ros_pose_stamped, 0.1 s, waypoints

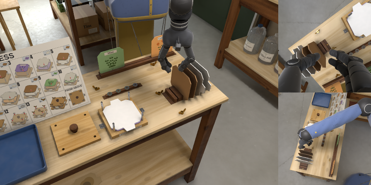R 871 -14 1043, 1 3 -100, -36 -93 -3, 26, tips 0 -25 177, 15 23 178, -15 23 178. Base. Camera 1572 -300 1626, -70 14 -70, 20 98 0
pose: {position: {x: 0.8712, y: -0.0136, z: 1.0433}, orientation: {x: -0.983, y: 0.184, z: -0.001, w: 0.014}}
gripper: {position: 0.0261}
thumb: {thumb_x: 0.0000, thumb_y: -0.0254, thumb_z: 0.1768}
index: {index_x: 0.0152, index_y: 0.0233, index_z: 0.1778}
middle: {middle_x: -0.0152, middle_y: 0.0231, middle_z: 0.1776}
base: {forward: 0.0000, left: 0.0000, turn_left: 0.000}

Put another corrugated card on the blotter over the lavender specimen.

pose: {position: {x: 0.8623, y: 0.0108, z: 1.0451}, orientation: {x: -0.998, y: 0.037, z: 0.003, w: 0.049}}
gripper: {position: 0.0263}
index: {index_x: 0.0152, index_y: 0.0234, index_z: 0.1777}
middle: {middle_x: -0.0152, middle_y: 0.0226, middle_z: 0.1775}
base: {forward: -0.0002, left: 0.0006, turn_left: -0.001}
